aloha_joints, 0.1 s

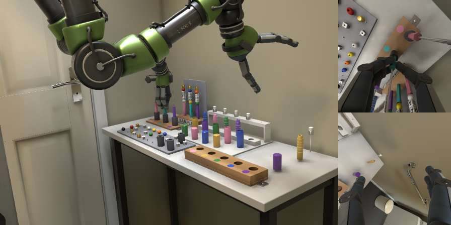R joints 16 2 118 9 -104 13, 578 -348 300, 78 -24 -58, 47 -39 79, 126, tips 0 -75 146, 12 74 147, -12 74 147. L joints 5 24 59 -20 -49 -146, 657 294 85, -2 -2 -100, 87 50 -3, 0, tips 0 9 145, 12 -9 146, -12 -8 147. Torso joints 779. Base. Camera -174 -952 416, 55 80 -24, 81 -58 -7
[0.082, 0.417, 1.024, -0.354, -0.849, -2.545, 0.00, 0.000, 0.009, 0.145, 0.012, -0.009, 0.146, -0.012, -0.008, 0.147, 0.282, 0.038, 2.053, 0.157, -1.811, 0.234, 1.00, 0.000, -0.075, 0.146, 0.012, 0.074, 0.147, -0.012, 0.074, 0.147, 0.779, 0.000, 0.000, 0.000]

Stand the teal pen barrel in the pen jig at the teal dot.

[0.082, 0.416, 1.024, -0.354, -0.850, -2.545, 0.00, 0.000, 0.010, 0.145, 0.012, -0.009, 0.146, -0.012, -0.008, 0.147, 0.282, 0.038, 2.053, 0.157, -1.811, 0.234, 1.00, 0.000, -0.075, 0.146, 0.012, 0.074, 0.147, -0.012, 0.074, 0.147, 0.779, 0.000, 0.000, 0.000]
